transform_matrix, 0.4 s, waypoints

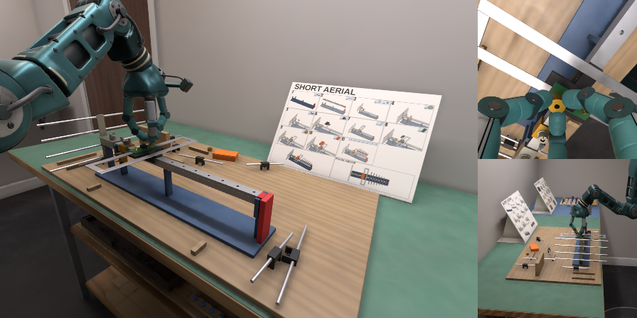R 373 105 147, 1 1 -100, -100 -5 -1, 12, tips 0 -15 152, 13 7 151, -12 7 152. Base. Camera 46 -362 315, 78 50 -38, 56 -83 5
matrix: 0.048 -0.999 0.013 0.373 -0.999 -0.048 0.007 0.105 -0.006 -0.013 -1.000 0.147; gripper: 0.012; thumb: 0.000 -0.015 0.152; index: 0.013 0.007 0.151; middle: -0.012 0.007 0.152
base: 0.000 0.000 0.000

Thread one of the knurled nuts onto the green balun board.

matrix: 0.047 -0.999 0.013 0.375 -0.999 -0.047 0.007 0.104 -0.007 -0.014 -1.000 0.141; gripper: 0.000; thumb: 0.000 -0.007 0.148; index: 0.004 0.001 0.147; middle: -0.003 0.001 0.147
